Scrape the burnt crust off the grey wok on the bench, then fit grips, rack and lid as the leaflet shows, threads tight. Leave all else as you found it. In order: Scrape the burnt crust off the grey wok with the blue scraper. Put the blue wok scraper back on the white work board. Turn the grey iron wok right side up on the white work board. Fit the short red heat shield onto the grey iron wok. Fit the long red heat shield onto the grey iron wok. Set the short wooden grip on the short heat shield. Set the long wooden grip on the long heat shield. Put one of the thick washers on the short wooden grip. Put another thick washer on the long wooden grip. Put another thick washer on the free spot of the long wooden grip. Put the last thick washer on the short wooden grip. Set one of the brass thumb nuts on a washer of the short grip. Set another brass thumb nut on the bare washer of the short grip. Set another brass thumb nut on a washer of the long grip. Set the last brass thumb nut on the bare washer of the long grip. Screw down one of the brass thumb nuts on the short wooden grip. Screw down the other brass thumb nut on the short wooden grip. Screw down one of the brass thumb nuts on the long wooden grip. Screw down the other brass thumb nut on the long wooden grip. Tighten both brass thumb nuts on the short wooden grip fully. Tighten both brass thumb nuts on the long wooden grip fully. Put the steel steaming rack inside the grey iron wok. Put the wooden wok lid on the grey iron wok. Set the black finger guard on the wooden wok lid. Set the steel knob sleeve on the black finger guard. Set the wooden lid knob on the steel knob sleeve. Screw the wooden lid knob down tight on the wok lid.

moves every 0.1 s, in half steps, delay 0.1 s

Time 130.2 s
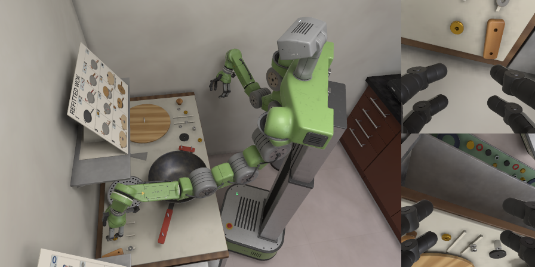C551 R532805576469592476560500420066t518459642i518541643m482541642r482459643e585766524 L408792358464592485539500408042t518529647i518471646m482471647r482529647e502752389

R500552500e499552501 L501550501e500550500
R500548500e499548501 L503548500e499548501
R503536500e499540501 L503536500e497542500
R503518500e499524501 L503516500
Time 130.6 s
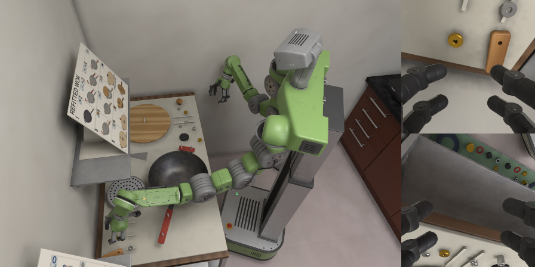C551 R532815576469592476560500420066t518459642i518541643m482541642r482459643e585775524 L408802358464592485538500408042t518529647i518471646m482471647r482529647e502762388

hold
hold
hold
hold
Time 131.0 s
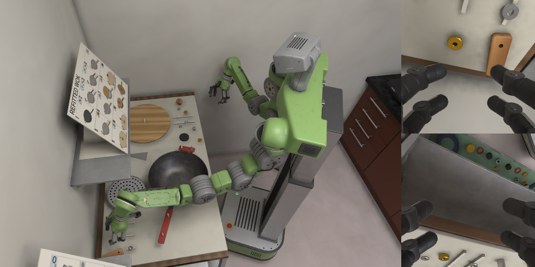C551 R532815576469592476560500420066t518459642i518541643m482541642r482459643e585776524 L408802358464592485538500408042t518529647i518471646m482471647r482529647e502763388

L500504492
L497510483
L492518468
L490526455
L487532444
